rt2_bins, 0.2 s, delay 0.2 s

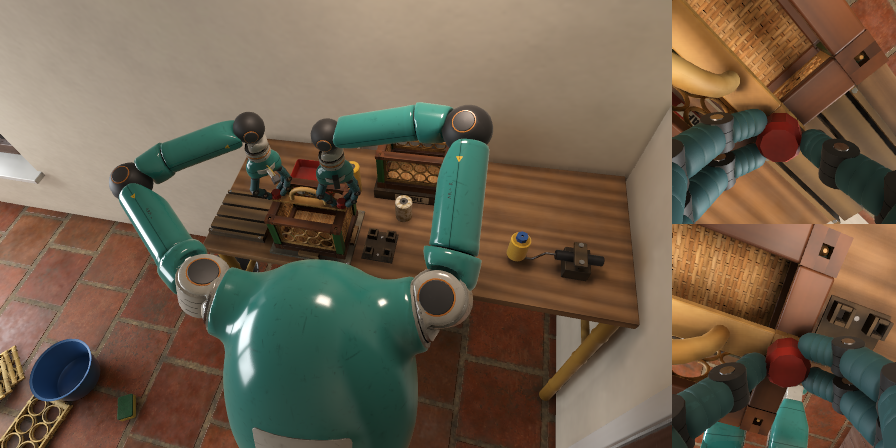R 412 14 176, 0 -1 -100, 25 -97 1, 18, tips 0 -18 145, 12 16 147, -12 18 147. L 436 198 176, 0 -1 -100, -60 80 -1, 19, tips 0 18 145, 12 -18 147, -12 -18 147. Base. Camera -303 -187 1106, 56 18 -81, 13 -98 -13

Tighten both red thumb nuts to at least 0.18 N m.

0 127 129 132 128 129 189 205 128 127 128 128 129 128 128 129 128 127 128 131 128 128 188 211 128 128 128 128 128 128 128 128 128 128 128 128
